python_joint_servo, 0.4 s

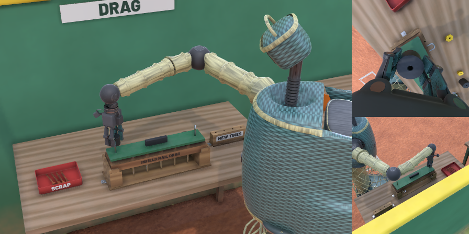R joints 97 37 80 93 -84 -84 -114, 802 -129 985, -1 1 -100, -17 -98 -1, 52. Torso joints 673. Camera 27 1431 2116, 25 -82 -51, -96 -29 0
arm.servo_j([1.694, 0.642, 1.388, 1.630, -1.465, -1.458, -1.995])
arm.gripper.move(0.052)
torso.move(0.673)

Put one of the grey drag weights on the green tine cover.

arm.servo_j([1.688, 0.640, 1.377, 1.631, -1.473, -1.442, -1.992])
arm.gripper.move(0.042)
